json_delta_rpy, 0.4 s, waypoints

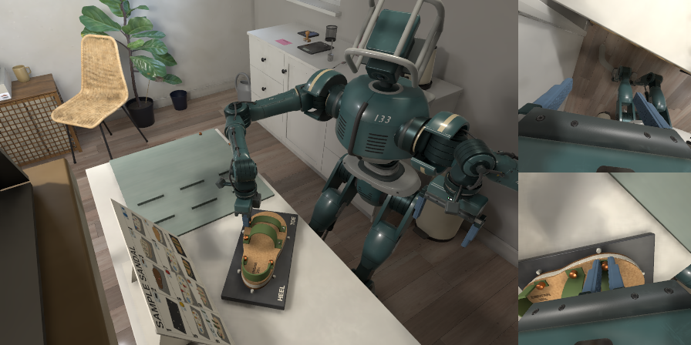R 496 -121 71, 1 0 -100, -78 -62 -1, 13. L 258 343 252, 0 0 -100, 0 -100 0, 110. Base. Camera 939 472 876, -50 -59 -63, -75 66 -2

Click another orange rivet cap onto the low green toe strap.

{"right": {"position": {"x": 0.0, "y": -0.3, "z": 1.6}, "grip": 0.26}, "left": {"position": {"x": 0.4, "y": 0.0, "z": 0.4}, "rotation": {"roll": 0.0, "pitch": 0.2, "yaw": 0.0}}, "base": {"forward": 0.1, "left": 0.0, "turn_left": 0.0}}
